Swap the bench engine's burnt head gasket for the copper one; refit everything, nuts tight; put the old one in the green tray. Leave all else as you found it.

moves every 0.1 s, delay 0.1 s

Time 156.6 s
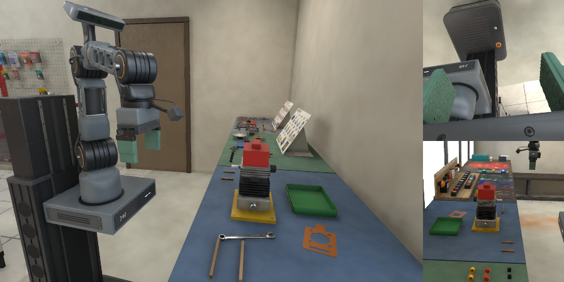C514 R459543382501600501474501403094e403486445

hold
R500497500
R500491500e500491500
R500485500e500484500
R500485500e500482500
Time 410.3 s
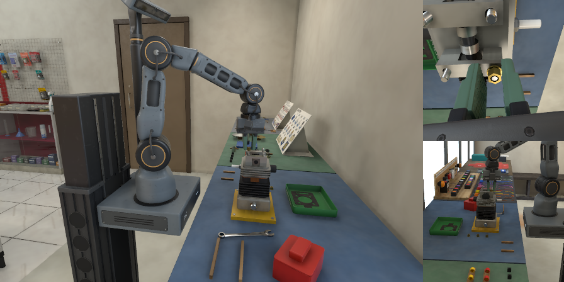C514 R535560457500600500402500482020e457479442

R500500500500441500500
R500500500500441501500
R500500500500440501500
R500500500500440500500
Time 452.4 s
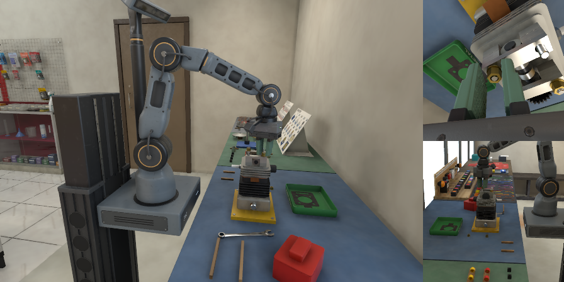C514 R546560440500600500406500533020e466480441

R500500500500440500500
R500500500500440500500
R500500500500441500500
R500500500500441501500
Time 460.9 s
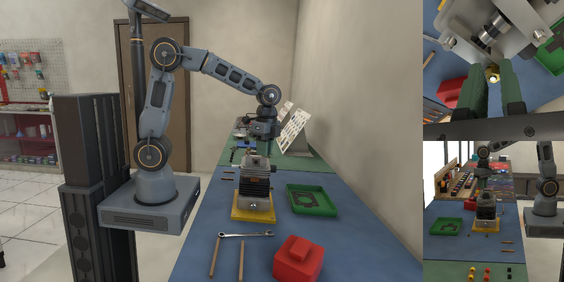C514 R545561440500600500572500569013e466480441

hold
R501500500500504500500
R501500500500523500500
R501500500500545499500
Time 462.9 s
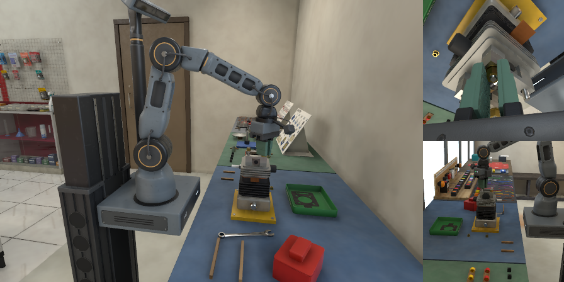C514 R545561440500600501414500450012e466480441

R501500499499550499500
R501500499500548499500
R501500499500546500500
R501500499500544500500
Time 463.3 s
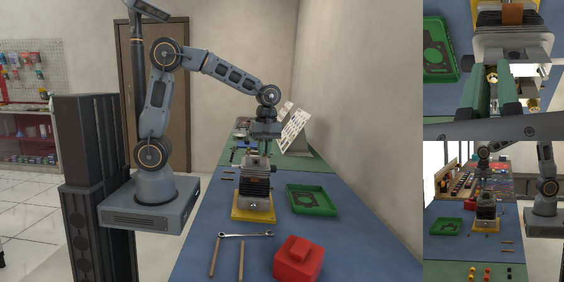C514 R545561440500600500403499526012e466481441

R501500499500540499500
R501500499500534499500
R501500500500521500500
R501500500
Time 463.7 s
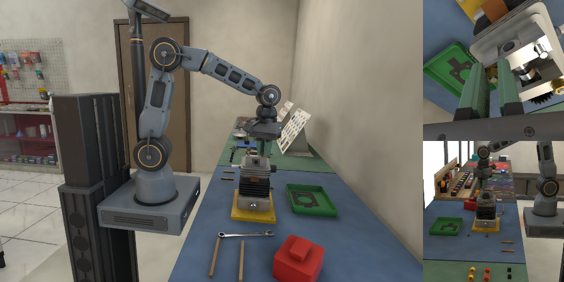C514 R545561440500600501421499561013e466481441

hold
hold
R501500499500501499512
hold
hold
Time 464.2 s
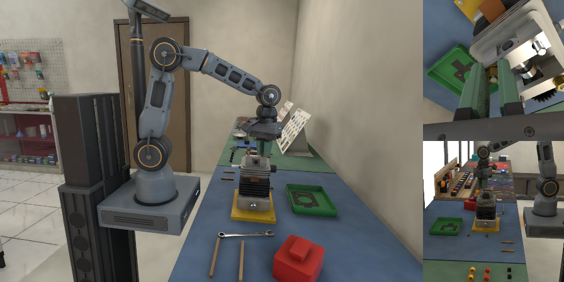C514 R546561440500600501421500562022e466480441

hold
hold
hold
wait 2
R500492500
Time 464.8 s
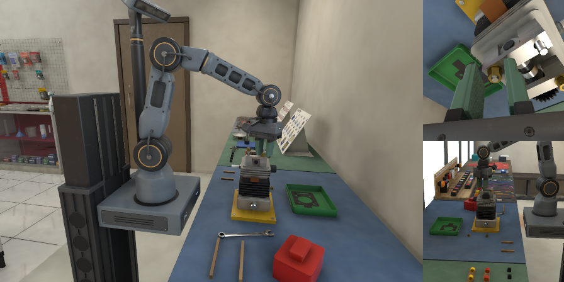C514 R546561440500600501421500562025e466480441

R500483503500497500500
R503481517500485500500
R508484534500472500500
R512491546499463501500
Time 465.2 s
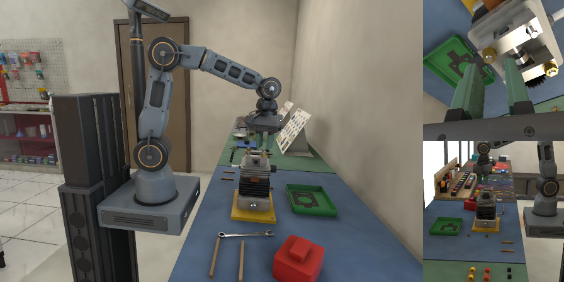C514 R548553450500600500407500537025e466480442

R513496551499458501503
R513503551500456500500
R513509548501455500500
R513518541501455501500
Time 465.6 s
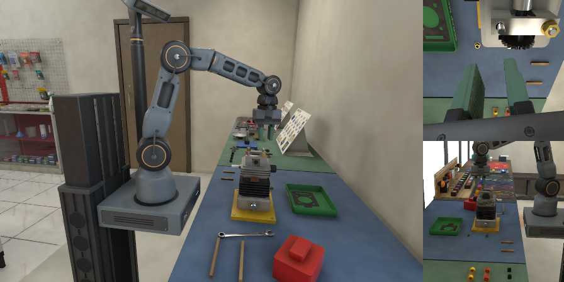C514 R553555471500600500404500473028e473482447

R513526534500455501500
R513535526500455500500
R513541519501455500500
R513548512501455500500
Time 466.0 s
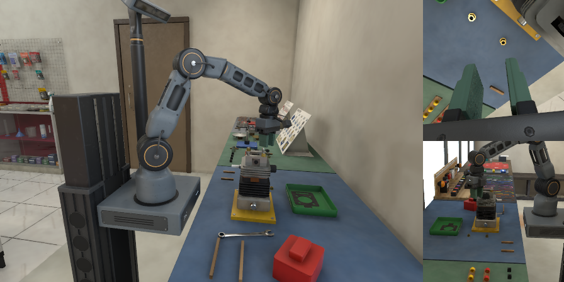C514 R559571481500600500441500420028e484487453

R513553508501455500500
R513556506500455500500
R513556505500455500500
R513556504500454500500
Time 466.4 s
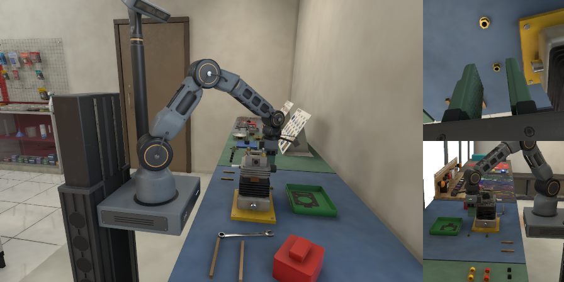C514 R564592483500600500495500400028e497496458

R512552504500458500500
R507533502500474500500
R502511501501490499500
hold
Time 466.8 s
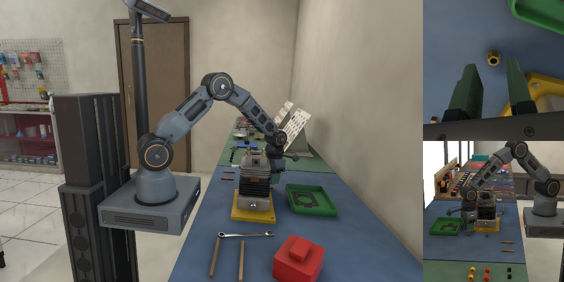C514 R567606484500600500535500406028e504503461

R500499499500500500500
R501500500
hold
R499501500500500500497
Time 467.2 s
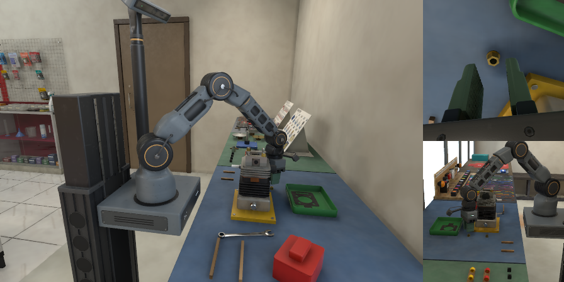C514 R567606484500600500535500406028e504503461

R500509500
R500517500
R500518500
R500513500
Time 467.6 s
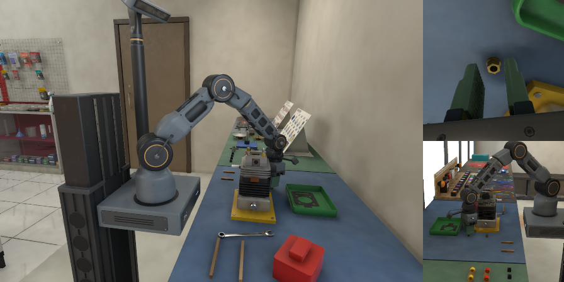C514 R567612484500600500535500406025e507506462

R500506500
hold
hold
R500500500500500500475
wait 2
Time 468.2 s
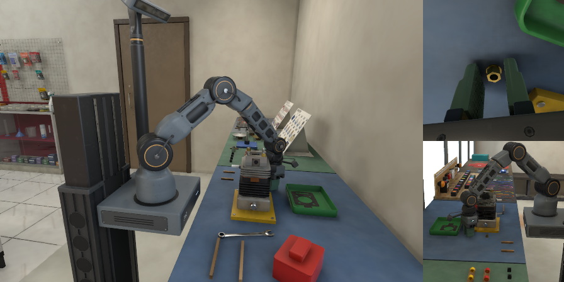C514 R567613484500600500535500406025e507507462

hold
hold
hold
hold
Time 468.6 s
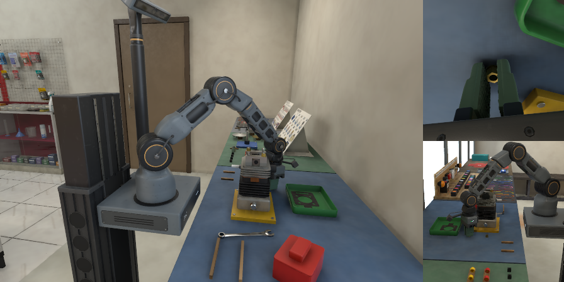C514 R567613484500600500535500406012e507507462

hold
R500494500
R500485500
R500470500500496500500
R500456500500490500500
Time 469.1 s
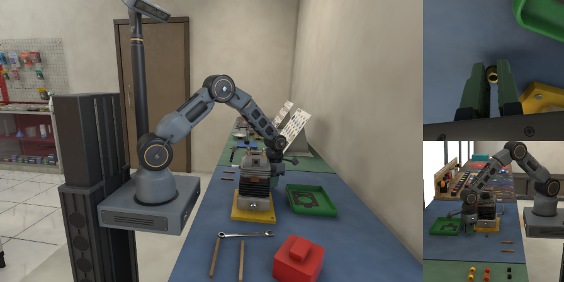C514 R567607484500600500537500407012e505504461

R501449500500485500500
R501448500500481500500
R503449500500474500500
R504450499499467500500
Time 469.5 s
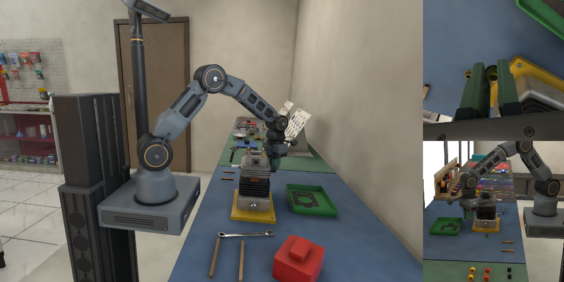C514 R568585485501600501562500422012e497496458

R500455493499462501500
R494460486500458501500
R487465479500456501500
R482469473500456500500
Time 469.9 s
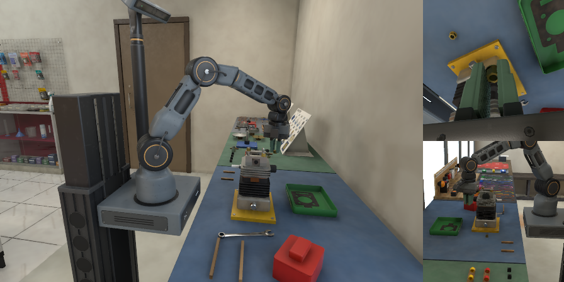C514 R565567479500600500596500471012e489490453

R479472469500456500500
R476473466499456501500
R475476465499456501500
R475479466499456501500
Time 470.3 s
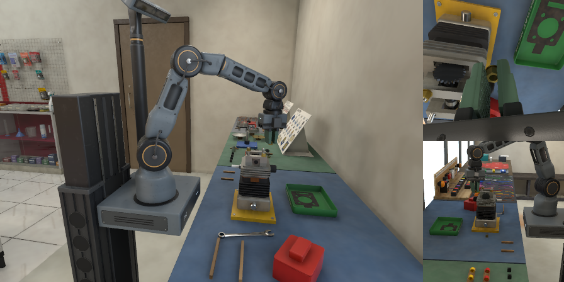C514 R556556466500600500594500534012e476483447

R478487469500456500500
R481494474500459501500
R489500485499474501500
R497503495
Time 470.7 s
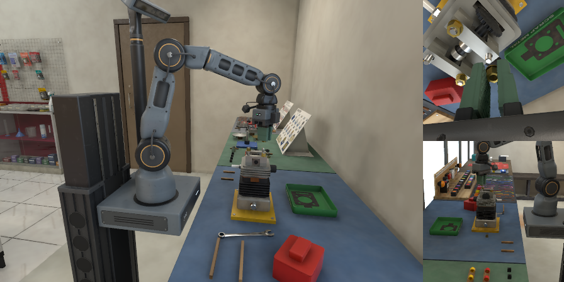C514 R548552455500600500563500578012e467481443

R500503500500498500500
hold
hold
hold
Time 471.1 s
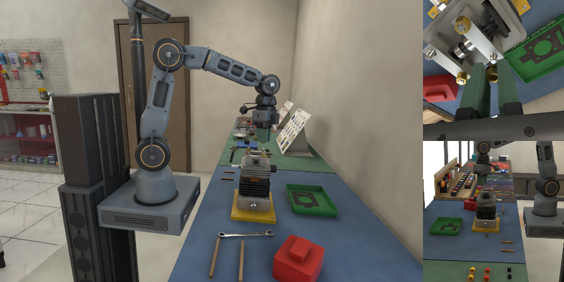C514 R548553455500600500561500579012e467481443

R501505499
R501509499
R501512499
R501511500
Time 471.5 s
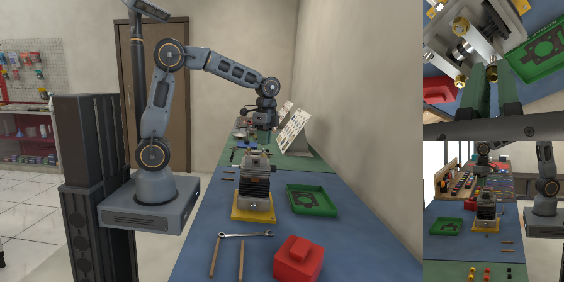C514 R548556455500600500561500579012e468481443

R500511500
R500510500
R500508500
hold
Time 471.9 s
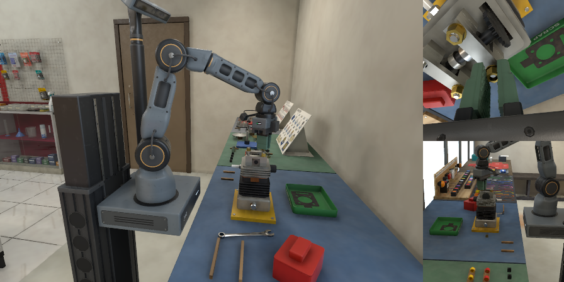C514 R548560455500600500561500579012e469481443

hold
R501502500500525500500
R501502500500549499500
R501501500500559499500
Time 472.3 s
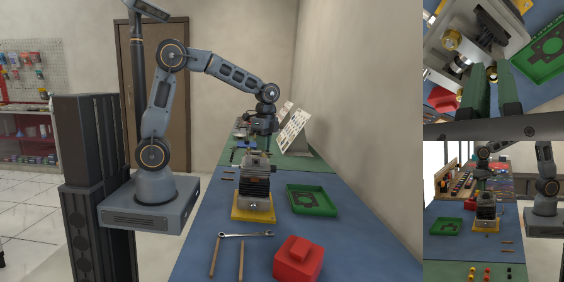C514 R548560454500600500584500554012e469481443

R501501500500559499500
R501501500500560500500
R501501501500560499500
R501501501500560499500
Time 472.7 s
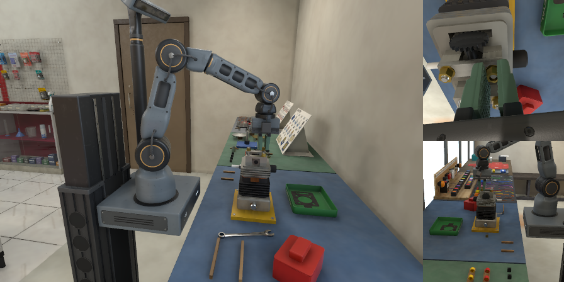C514 R548560454500600500595500470012e469481443

R502501500500560499500
R502501500500560499500
R502501500500560499500
R502501500500560499500
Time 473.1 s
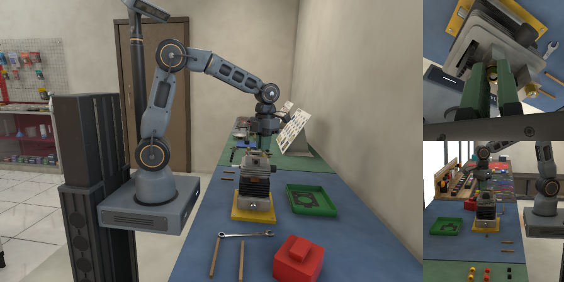C514 R548560455500600500539500408012e469481443

R502501500500560499500
R502501500500560499500
R502501500500560499500
R502501500500560499500
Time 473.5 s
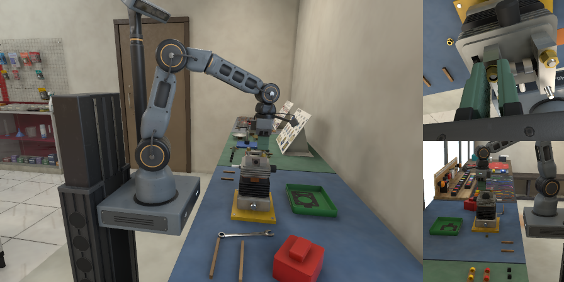C514 R548560455499600500445500417012e469481443

R502501500500560499500
R502501500499560499500
R502501499499560499500
R502501499500560499500
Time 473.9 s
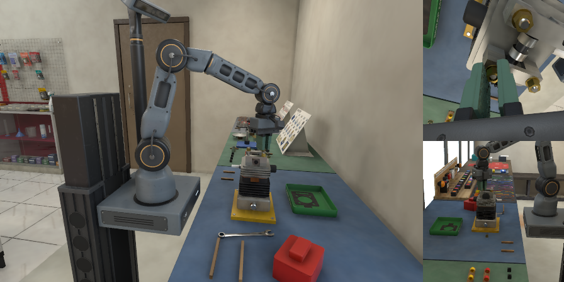C514 R548560455499600500401499489012e469481443

R502501499500560499500
R501501499499560499500
R501501499499560499500
R501501499499560499500
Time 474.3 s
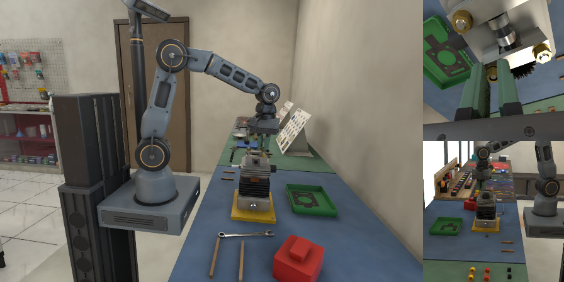C514 R548560455499600500428499569012e469481443

R501500499500556499500
R501500500500536499500
hold
hold
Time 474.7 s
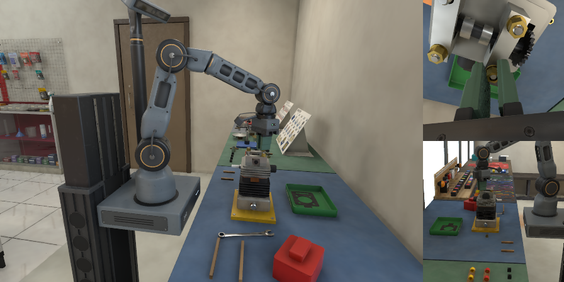C514 R548560455500600500463499593012e469481443

hold
R501500500500500499510
R501500500500500499508
hold
hold
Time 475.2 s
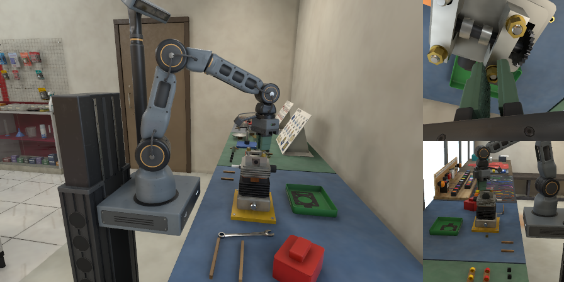C514 R548560455500600501463500593016e469481443

hold
hold
R500500499499487500500
R500500499499464501500
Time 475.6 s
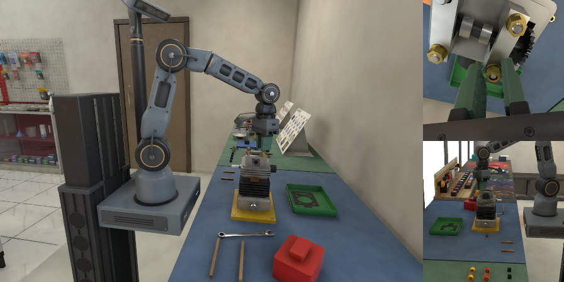C514 R548560455500600500450500587020e469481443

R500500500500447501500
R500500500500442501500
R500500500500441500500
R500500500500441500500
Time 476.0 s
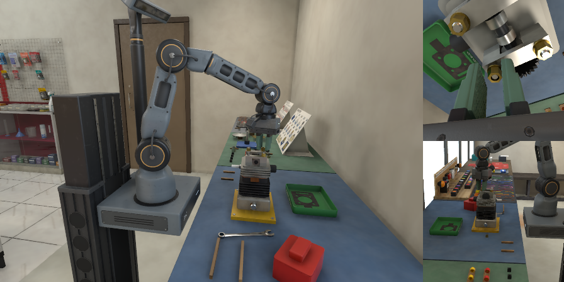C514 R548560455500600500405500530020e469481443

R500500500500441501500
R500500500500441501500
R500500500500440501500
R500500500500440501500
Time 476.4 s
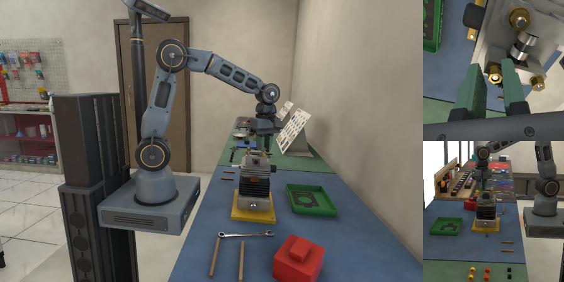C514 R548560455500600500416500446020e469481443

R500500500500441500500
R500500500500441500500
R499500500500441501500
R500500500500441501500
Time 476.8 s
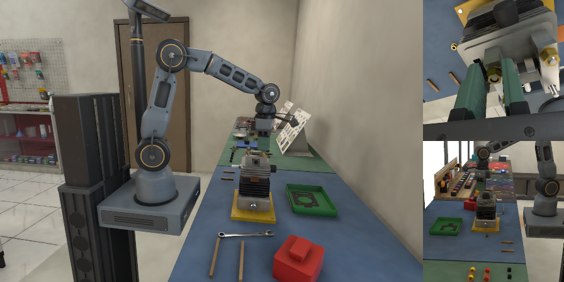C514 R548560455500600500498500400020e469481443

R500500500500441501500
R500500499500440500500
R500500500500440500500
R500500500500441500500
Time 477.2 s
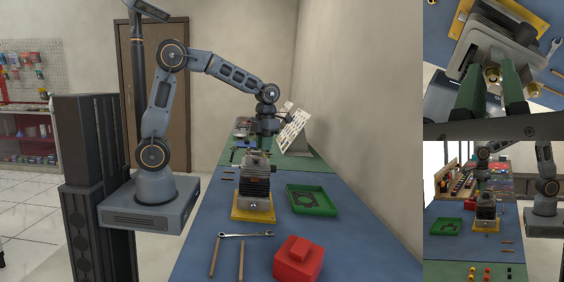C514 R548560455500600500568500427020e469481443

R500500500500441501500
R500500500500441501500
R500500500500441500500
R500500500500441500500
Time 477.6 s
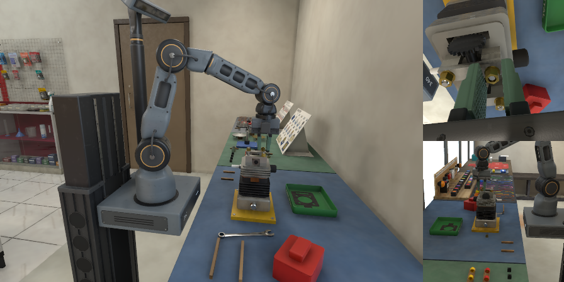C514 R548560455500600500600500505020e469481443

R500500500500441500500
R500500500500440500500
R500500500500453500480
R500500500500477500500
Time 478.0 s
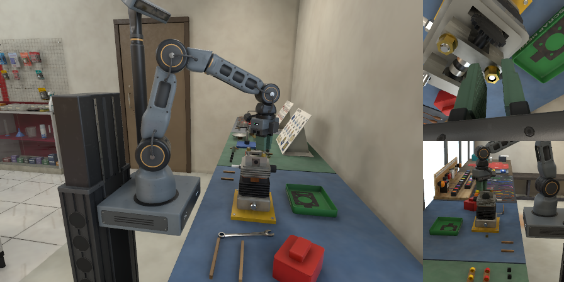C514 R548560455500600500566499575020e469481443

hold
hold
hold
hold
hold
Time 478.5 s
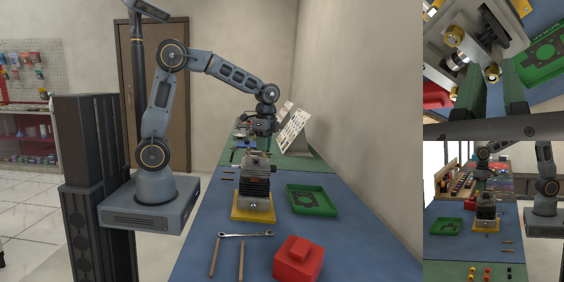C514 R548560455500600501562499579020e469481443

hold
R501500500500500500500
hold
R501500500500513500500
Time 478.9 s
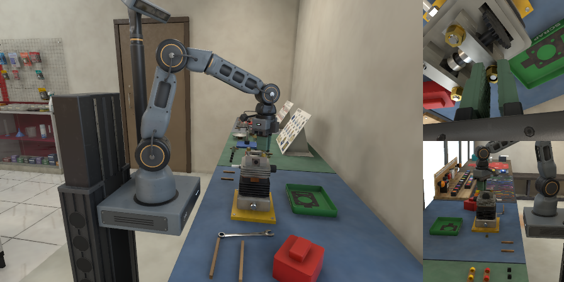C514 R548560454500600500563500577012e469481443

R501500500500536500500
R501500501500553499500
R501500501500559499500
R501500501500560499500
